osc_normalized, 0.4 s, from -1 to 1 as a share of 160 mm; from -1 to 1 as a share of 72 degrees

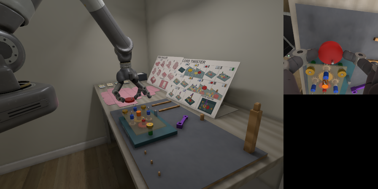R 531 -72 99, 1 0 -100, 84 -54 1, 52, tips 0 -39 163, 30 112 167, 0 36 165, -30 110 168. Base. Camera -63 -547 374, 79 52 -32, 53 -85 -8

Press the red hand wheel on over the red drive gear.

[-0.304, -0.403, 0.271, 0.000, -0.003, 0.000, 0.51, 0.000, 0.000, 0.000, 0.000, 0.000, 0.000, 0.000, 0.000, 0.000, 0.000, -0.011, 0.007, 0.000, 0.000, 0.000]
